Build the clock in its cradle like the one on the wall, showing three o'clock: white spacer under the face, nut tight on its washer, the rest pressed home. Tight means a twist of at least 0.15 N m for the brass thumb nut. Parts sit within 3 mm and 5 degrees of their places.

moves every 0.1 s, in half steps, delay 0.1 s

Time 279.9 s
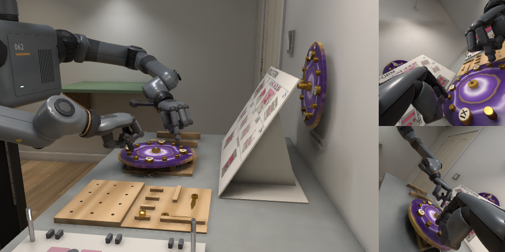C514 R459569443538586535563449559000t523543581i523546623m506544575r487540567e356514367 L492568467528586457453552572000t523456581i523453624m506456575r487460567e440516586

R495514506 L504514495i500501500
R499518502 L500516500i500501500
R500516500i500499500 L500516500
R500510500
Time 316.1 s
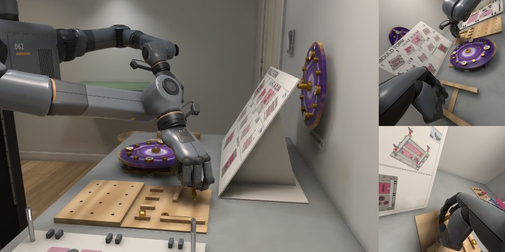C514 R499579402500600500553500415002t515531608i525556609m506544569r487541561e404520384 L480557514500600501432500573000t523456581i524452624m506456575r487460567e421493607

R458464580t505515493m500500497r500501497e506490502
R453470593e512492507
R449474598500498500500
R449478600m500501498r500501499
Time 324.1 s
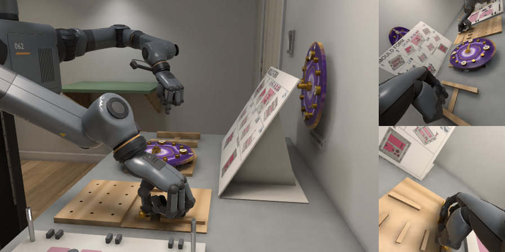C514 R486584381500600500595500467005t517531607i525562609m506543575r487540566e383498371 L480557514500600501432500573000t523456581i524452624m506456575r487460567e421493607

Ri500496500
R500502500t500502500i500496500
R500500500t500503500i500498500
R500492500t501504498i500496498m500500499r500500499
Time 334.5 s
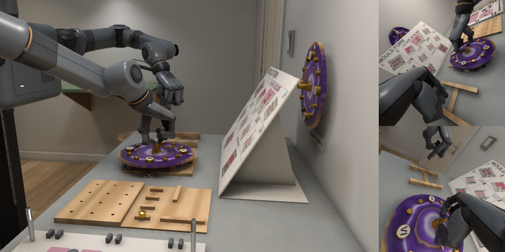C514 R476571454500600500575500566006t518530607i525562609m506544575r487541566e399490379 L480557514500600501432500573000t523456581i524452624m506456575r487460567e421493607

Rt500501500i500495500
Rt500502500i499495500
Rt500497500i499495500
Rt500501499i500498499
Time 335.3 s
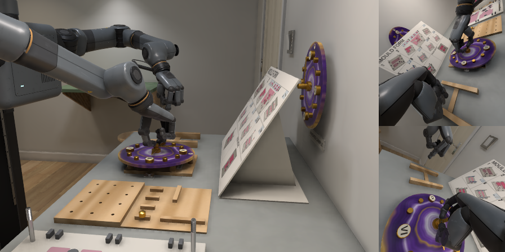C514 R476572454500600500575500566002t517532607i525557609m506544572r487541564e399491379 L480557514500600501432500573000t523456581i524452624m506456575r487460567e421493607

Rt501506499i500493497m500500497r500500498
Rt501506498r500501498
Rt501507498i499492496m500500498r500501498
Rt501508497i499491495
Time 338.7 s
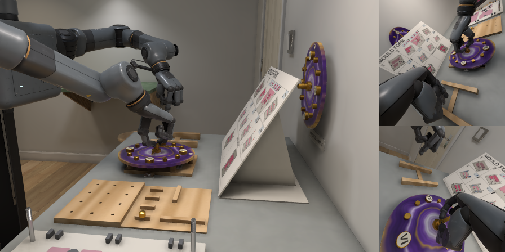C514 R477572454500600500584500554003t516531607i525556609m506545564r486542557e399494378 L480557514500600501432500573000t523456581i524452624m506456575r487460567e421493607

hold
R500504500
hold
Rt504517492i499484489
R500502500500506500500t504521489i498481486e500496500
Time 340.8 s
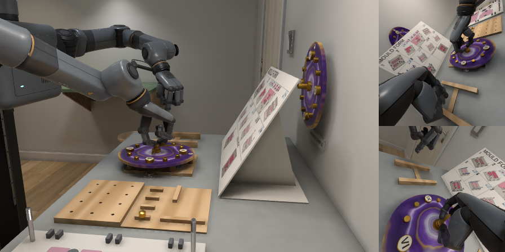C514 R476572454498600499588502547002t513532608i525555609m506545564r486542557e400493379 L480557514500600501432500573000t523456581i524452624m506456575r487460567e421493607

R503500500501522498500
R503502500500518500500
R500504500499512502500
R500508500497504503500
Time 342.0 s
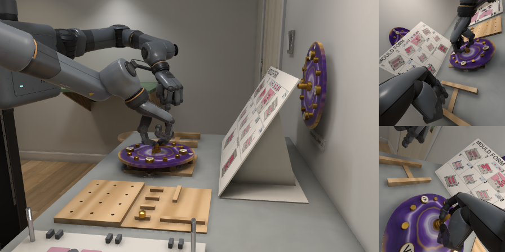C514 R476572454497600497594504533002t513531608i525555609m506545564r486542557e401496380 L480557514500600501432500573000t523456581i524452624m506456575r487460567e421493607

R500524500495504506500
R500528500495504506500t507523488i498481487
R501530498495504506500
R501530498
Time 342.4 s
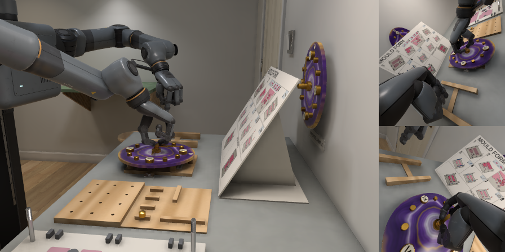C514 R476572454494600494595507531002t513531607i525555608m506545564r486542557e403495381 L480557514500600501432500573000t523456581i524452624m506456575r487460567e421493607

R500530497
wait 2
R500524497t504512496i499490495
R500518497t500501500i500499500
R500514497t500499500i500501500
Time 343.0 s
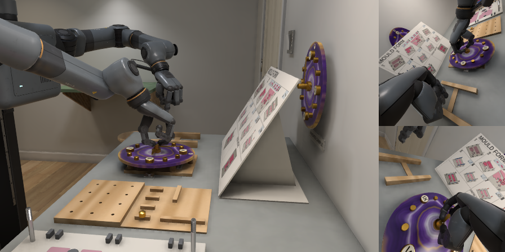C514 R476573454494600493595508530002t512530607i525554608m506545564r486542557e404495382 L480557514500600500432500573000t523456581i524452624m506456575r487460567e421493607

R500508497t500498500i500502500
R500502500t500497500i500503500
R500496500t500496501i500504501
R500486500t503495500i501509501m500499504r500499504
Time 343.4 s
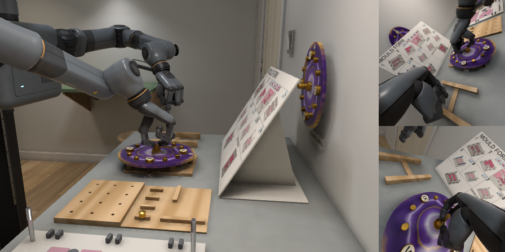C514 R477573454492599493595509530005t512529607i525555607m506545564r486542557e404495382 L480557514500600501432500573000t523456581i524452624m506456575r487460567e420493607

R500480500t504498500i501507501m500499507r500499505
R499478502t504502500m500499507r500499505e497480500
R498478496t502504500m500500506r500499505
R500480472500498500500t501503500m500500504r500499505
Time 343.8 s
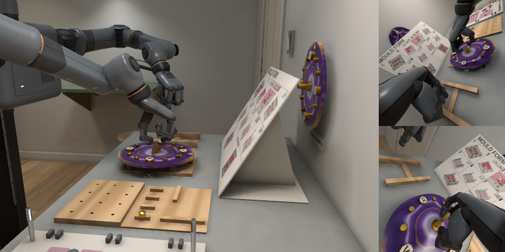C514 R476569454493600493595509530012t516525607i525564608m506543570r487541562e403493381 L480557514500600501432500573000t523456581i524452624m506456575r487460567e421493607

R500484440m500501503
R500492415501498498500t501501500
R498502401504496498500m500500501
R499508396504496498500
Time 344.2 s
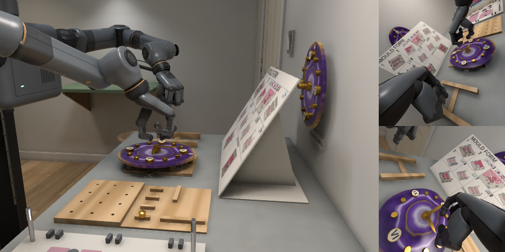C514 R477566442493600493595508531009t517528607i526564609m506544574r487540566e395490377 L480557514500600500432500573000t523456581i524452624m506456575r487460567e421493607

R501508395503496497500
R501512395503496497500e450488485
R501514395503496497500
R501514395504496498500
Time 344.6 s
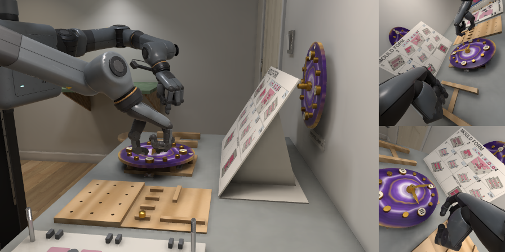C514 R476568419496600496594505534008t517529607i526564609m506544575r487540567e382488372 L480557514500600500432500573000t523456581i524452624m506456575r487460567e421493607

R499518396504496498500
R501520398503496497500
R500522399503496497500
R500524408
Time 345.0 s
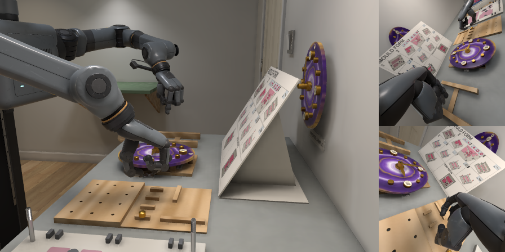C514 R476572396498600499593502537008t517529607i526564609m506544575r487540567e375488370 L480557514500600501432500573000t523456581i524452624m506456575r487460567e421493607

R501528423501498498500
R501530452
R499528479
R499516494
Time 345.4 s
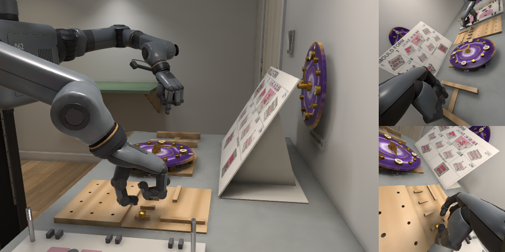C514 R476578380500600500592500538008t517529607i526564609m506544575r487540567e375490369 L480557514500600501432500573000t523456581i524452624m506456575r487460567e421493607

Re506496502
hold
hold
R502512501t500502500i500498500
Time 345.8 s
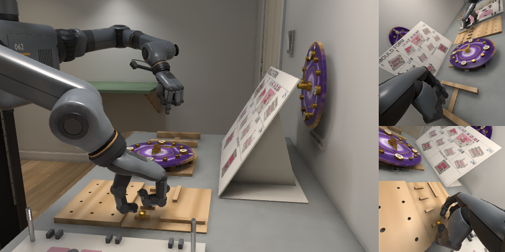C514 R476580379500600500592500539008t517529607i526564609m506544575r487540567e376490370 L480557514500600501432500573000t523456581i524452624m506456575r487460567e421493607

R504522501t500504500i500495500
R503518500
Ri500495500
Ri500495500
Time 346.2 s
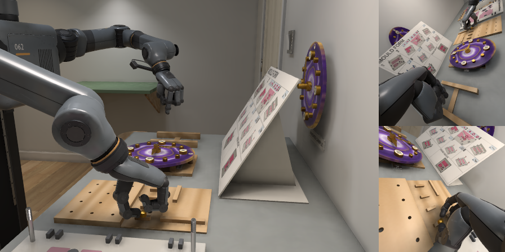C514 R477583379500600500592500538003t517532607i525560609m506544575r487540567e378492370 L480557514500600501432500573000t523456581i524452624m506456575r487460567e421493607

Rt500499500i500498500
Rt501501499i500498499m500500499
R500498500t501505498i500496497m500500497r500500497
R500492500t501508496i499494495
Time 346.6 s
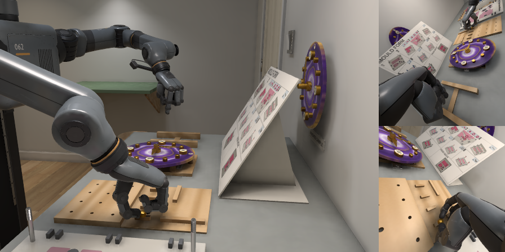C514 R476583379500600500592500539002t517532607i525557609m506544575r487540567e378492370 L480557514500600501432500573000t523456581i524452624m506456575r487460567e421493607

R500482500i500494496m500500497r500500497
R500470500t501509497i499492496m500500497r500500497
R501464506m500500497r500500497
R500462531m500500497r500500497
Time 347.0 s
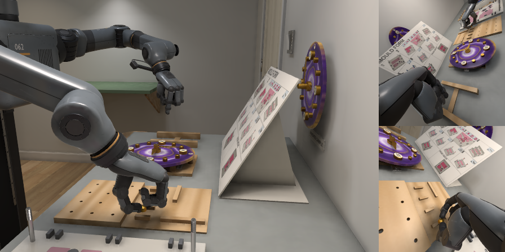C514 R477579379500600500592500539000t516534606i525556608m506544571r487540563e376490370 L480557514500600501432500573000t523456581i524452624m506456575r487460567e421493607

R498464563t503508497m500500497r500500497
R498468588
R498474607m500500497r500501498
R498480614e516490505
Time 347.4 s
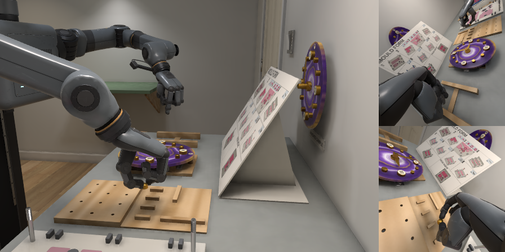C514 R477571391500600500592500539000t516534607i525556608m506544567r487540559e374488370 L480557514500600501432500573000t523456581i524452624m506456575r487460567e421493607

R498482617
R498484617m500501498r500501499
R499486615
R499490615
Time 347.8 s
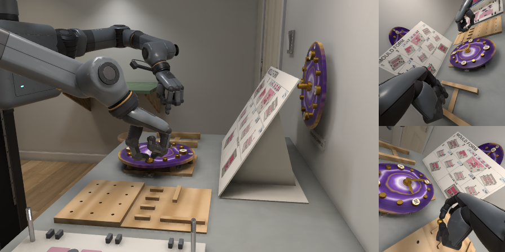C514 R476567417500600500592501539000t516534607i525556608m506544564r487542558e379487371 L480557514500600501432500573000t523456581i524452624m506456575r487460567e421493607

R498492614
R497496611e559512522
R498502604501500498500
R499512577
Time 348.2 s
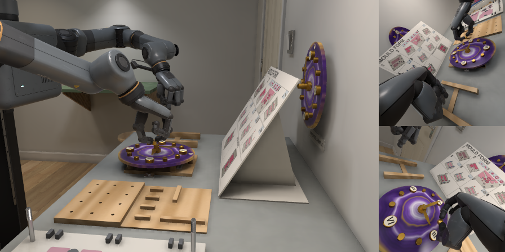C514 R476565442499600500592501539000t516534607i525556608m506545563r487542557e391490375 L480557514500600501432500573000t523456581i524452624m506456575r487460567e421493607

R499520543
R499514517
hold
hold
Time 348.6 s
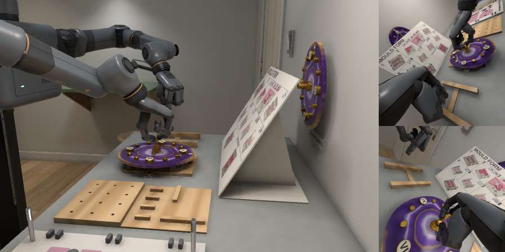C514 R476569454500600500592500539000t516534607i525556608m506545563r487542557e398494378 L480557514500600501432500573000t523456581i524452624m506456575r487460567e421493607

R500500500
hold
R501502498
R500504497
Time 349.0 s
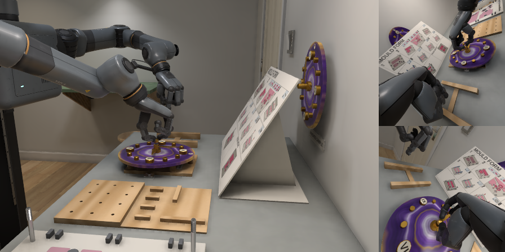C514 R476569454500600500592500539000t516534607i525556608m506545563r487542557e398494378 L480557514500600501432500573000t523456581i524452624m506456575r487460567e421493607

R498508499
R500508500
R500506500
hold
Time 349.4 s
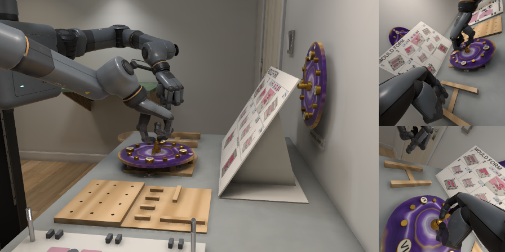C514 R476570453500600500592500539000t516534607i525556608m506545563r487542557e398494378 L480557514500600501432500573000t523456581i524452624m506456575r487460567e421493607

hold
Rt502505498i500496498
R500502500t500499500i500499500
Ri500501500
Rt500498500i500502500
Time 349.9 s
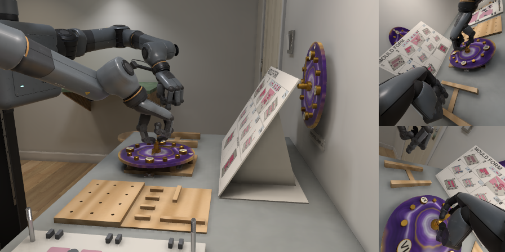C514 R476570453500600500592500539001t516533607i525556608m506545563r487542557e398495378 L480557514500600501432500573000t523456581i524452624m506456575r487460567e421493607

R500500500t500497500i500503500
Rt500497500i500503500
R500500500498500499500t501492501i501509501m500499504r500499504
Rt501488500i501514500m500500506r500498506
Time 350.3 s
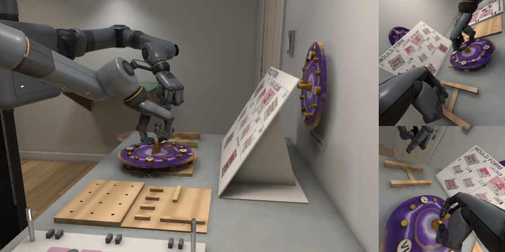C514 R476570453500600500592500539006t516530607i525559608m506545563r487542557e398495378 L480557514500600501432500573000t523456581i524452624m506456575r487460567e421493607

Rt501490500i501513500m500501507r500498506
Rm500500506r500499505
Rm500499505r500500504
hold
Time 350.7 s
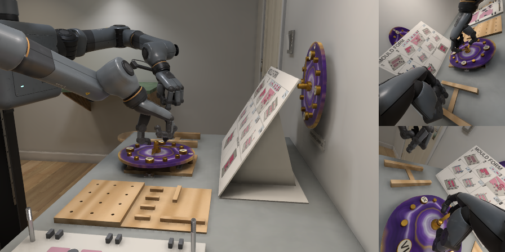C514 R476570453500600500592500539023t517519607i526574609m506544572r487540565e398495378 L480557514500600501432500573000t523456581i524452624m506456575r487460567e421493607

Rm500500502
hold
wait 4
R500496500 L498498483497502497500
R500492500 L496496451492504494500
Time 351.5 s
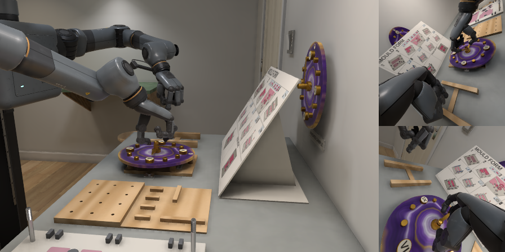C514 R476570453500600500592500539024t517519607i526574609m506544575r487540566e398495378 L480557514500600500432500573000t523456581i524452624m506456575r487460567e421493607

R500486500 L493496420486506489500
R501480498 L490496402480508484500
R496470489 L488496395475510480500
R486460470 L486496393472512477500
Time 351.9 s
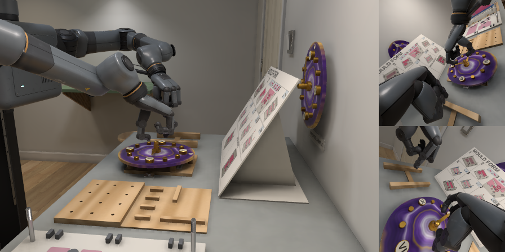C514 R476566453500600500592500539024t517519607i526574609m506544575r487540566e398493378 L479557495510599488436515576000t523456581i524452624m506456575r487460567e427497602

R475454449500496500500 L486498393471512476500
R465458425500494500500 L485502392469510478500
R460464413502494501500 L488508395474510481500
R458468409500494503500 L490512404479508485500
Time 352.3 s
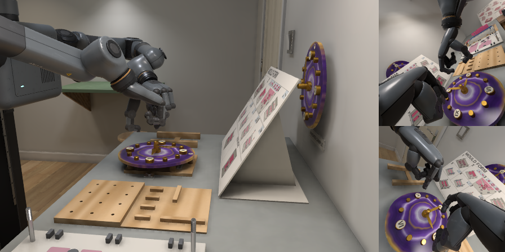C514 R470557440501600500591499541024t517519607i526574609m506544575r487540566e385487373 L477557471523591466448541575000t523456581i524452624m506456575r487460567e436507593

R459474408499494502500 L496518429485504490500
R459478408499494502500 L497526462491502492500
R462486420500494503500 L499524489
R470498439 L498510499
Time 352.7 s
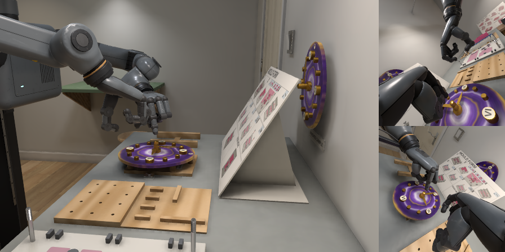C514 R461552420501600500589500545024t517519607i526574609m506544575r487540566e364482370 L476561458528586457453551572000t523456581i524452624m506456575r487460567e440520584

R482506459499498502500 L500502500
hold
R501502496500500500500
R500500500
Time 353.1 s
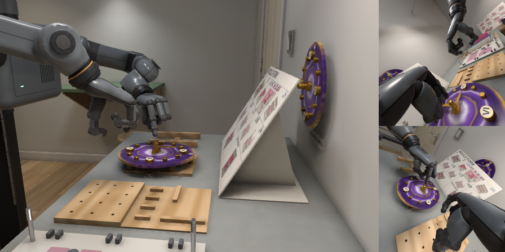C514 R458552413500600500588500547024t517519607i526574609m506544575r487540567e356481370 L476562458528586457453551572000t523456581i524452624m506456575r487460567e440522583

hold
L499504502
L502512501
L503518503
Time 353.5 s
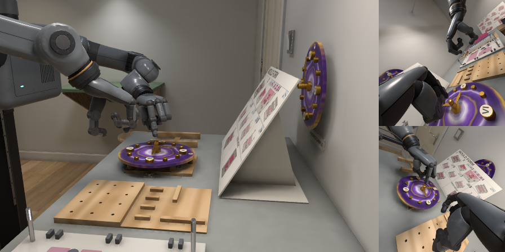C514 R458552413500600500588500547024t517519607i526574609m506544575r487540567e356481370 L476562458528586457453552572000t523456581i524452624m506456575r487460567e440522584

L502520501
L499516502
Li500501500
hold
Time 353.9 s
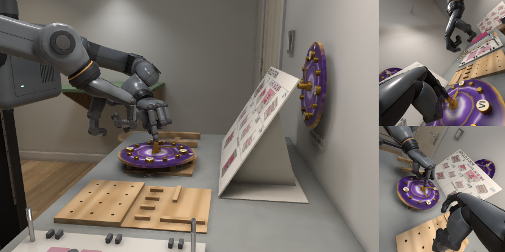C514 R457552413500600500588500547024t517519607i526574609m506544575r487540566e356481370 L476565458528585457454552572000t523456581i524452624m506456575r487460567e439524584

hold
L503516500i500502499
L502524501
L502528501
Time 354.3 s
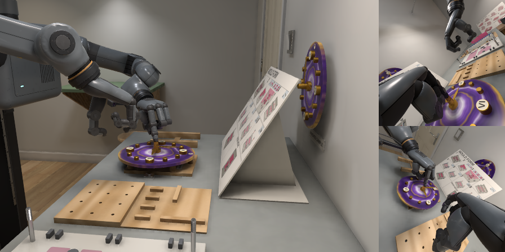C514 R457552413500600500588500547024t517519607i526574609m506544575r487540567e356481370 L476565458529585456454552572000t523456581i524452624m506456575r487460567e439524584

L503530500i500502499
L504530501
L506530502
L503530503i500503499
L500530503
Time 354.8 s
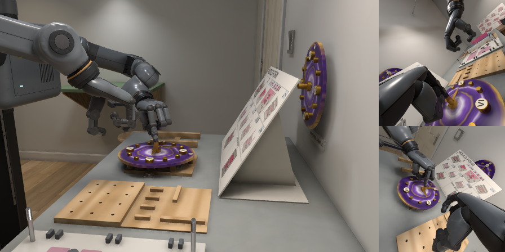C514 R457552413500600500588500547024t517519607i526574609m506544575r487540567e356481370 L476566458529585455454553571000t523457581i524452624m506456575r487460567e439525584

L500530500
L501528496
L503516497
L504502498
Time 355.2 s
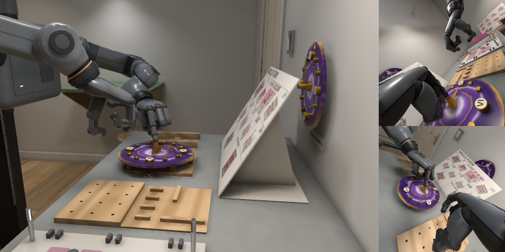C514 R457552413500600500588500547024t517519607i526574609m506544575r487540567e356481370 L476566458529585455454553571000t523456581i524451624m506456575r487460567e439525584

L503486500i500504498
L502472501i500504498
L500476500i500501499
L499490502i500499500
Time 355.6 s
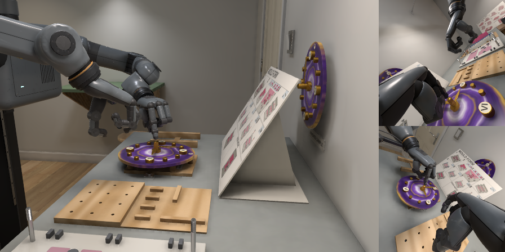C514 R458552412500600500589500547024t517519607i526574609m506544575r487540567e356481370 L476563458528586457453551572000t523457581i523454623m506456575r487460567e440522584

hold
Li500498501
L501498498
L500486500i500499500
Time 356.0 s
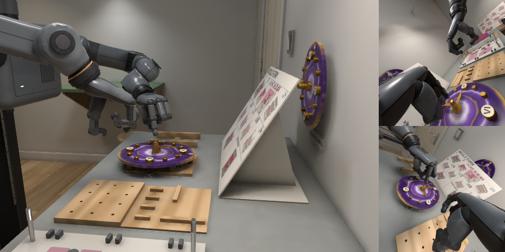C514 R458552413500600500589500547024t517519607i526574609m506544575r487540567e356481370 L476561458528586457453551572000t523457581i523453624m506456575r487460567e440521584

L499474504
L495470522505496504500i500501500
L492470545512492510500i500499500
L489476568521488515500i500499500
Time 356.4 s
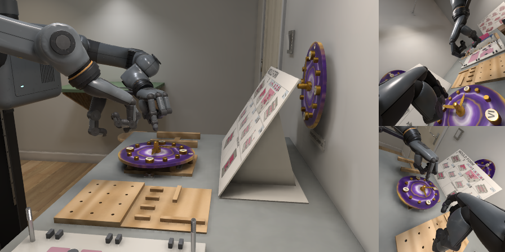C514 R458552413500600500589500547024t517519607i526574609m506544575r487540567e356481370 L476557460528587458452550572000t523457581i523453624m506456575r487460567e440517585

L486484584528486520500i500500501
L485488591529482524500
L487492592533482526500
L485496591531482528500
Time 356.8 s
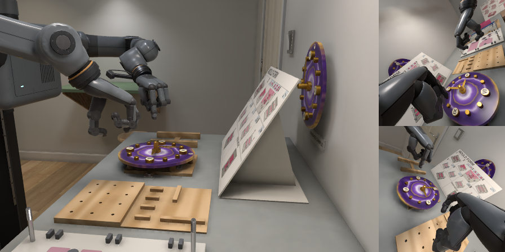C514 R458552413500600500588500547024t517519607i526574609m506544575r487540567e356481370 L473553478519596478438529573000t523456581i524452624m506456575r487460567e436504594

L486498587525484526500
L489498574519488518500
L490500556513492513500
L495500532
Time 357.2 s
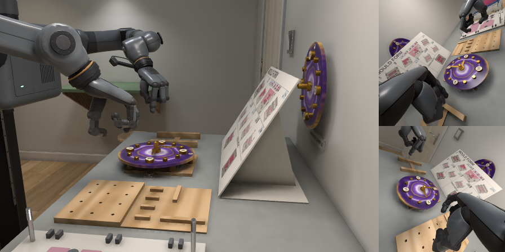C514 R458552413500600500588500547024t517519607i526574609m506544575r487540567e356481370 L469552497503600497427505568000t523456581i524453624m506456575r487460567e428496601

hold
L500502500502500501500
hold
L500500500
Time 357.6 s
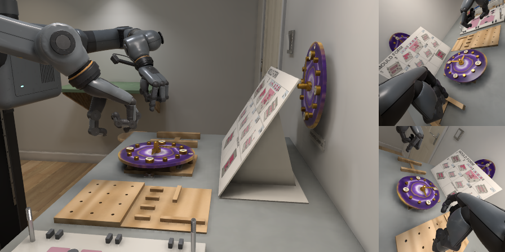C514 R458552413500600500588500547024t517519607i526574609m506544575r487540566e356481370 L468552501500600500426500567000t523456581i524453624m506456575r487460567e426495603

Lt500499507i501492503m500500504
Lt498507527i502473505m500498520r500501513
Lt496531541i504454502m500477541r500491537
Lt494554531i504456498m500445542r497455552
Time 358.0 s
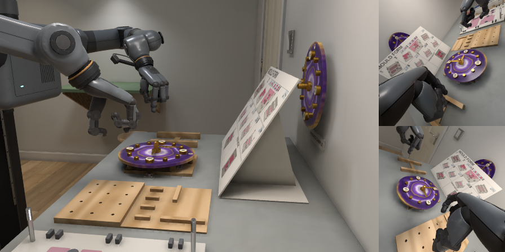C514 R458552413500600500588500547024t517519607i526574609m506544575r487540567e356481370 L468552501500600500426500567000t522459599i525435628m506456590r487462576e426495603

Lt496544515i503470496m500447526r495439539
Lt498527500i502482495m500463507r496451514
Lt500511498i501489497m500483500r498477499
L500500500m500492499r499488497
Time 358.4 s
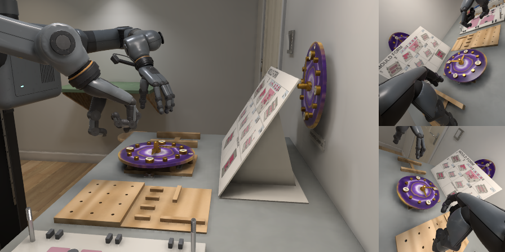C514 R458552413500600500588500547024t517519607i526574609m506544575r487540567e356481370 L468552501500600500426500567094t517509623i529399625m506398625r483403623e426495603

Lr499492499
hold
Rt500501500i500499500
R508504522500498500500t500505500i500495500
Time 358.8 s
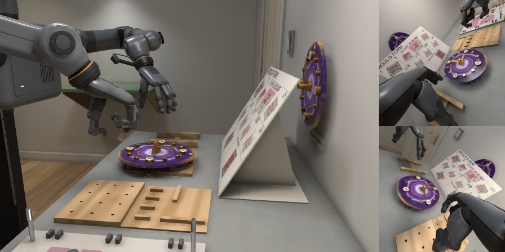C514 R458552413500600500588500547024t517519607i526574609m506544575r487540567e356481370 L469552501500600500426500567096t517513622i529395624m506393625r482393621e426495602

R518508554500496500500
R527512578500492500500e568502501
R534516592500490500500t500499500
R534516597500488500500t500497500
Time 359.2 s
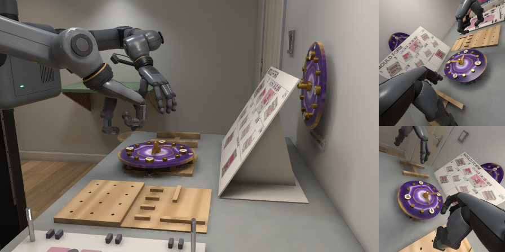C514 R462554425500600500586500551017t517523607i526569608m506544575r487540567e364482370 L468552501500600500426500567096t517513622i529395624m506393625r482393621e426495602

R531520598500486500500t500500501
R531522598500486497500t500502499i500497499m500500499r500500499
R534522597500486497500t500502500i500499500m500500501r500500501e593514532
R534526597500486500500t500502500i500498500m500499500r500501500
